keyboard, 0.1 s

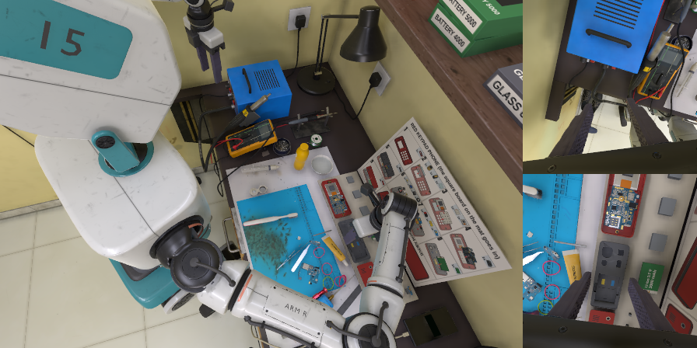R 318 845 207, -3 100 -1, 96 3 29, 66. L -152 648 694, 0 100 0, 66 0 -75, 60. Base. Camera 898, 1 89 45, 100 -2 0

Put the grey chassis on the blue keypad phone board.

R> d1 f1 s1
